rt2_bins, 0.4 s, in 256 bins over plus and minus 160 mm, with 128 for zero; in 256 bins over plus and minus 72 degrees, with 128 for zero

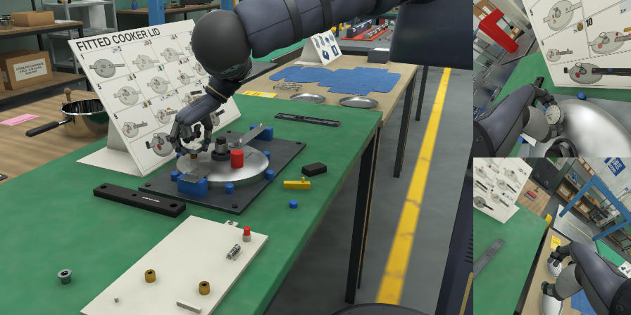R 418 -437 312, 1 0 -100, 100 0 1, 40, tips 15 19 124, 24 75 125, 6 74 125, -10 40 66, -21 39 60. L 505 280 71, 0 0 -100, -64 -77 0, 37, tips 15 -20 124, 23 -72 125, 6 -72 125, -9 -40 60, -21 -40 54. Camera -138 1005 457, 53 -75 -39, -82 -58 -1

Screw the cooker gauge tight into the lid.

0 128 128 128 128 128 128 147 128 128 128 128 128 128 128 128 128 128 128 128 128 128 128 128 128 128 128 129 47 197 128 125 127 128 129 128 128 129 127 128 128 127 127 127 126
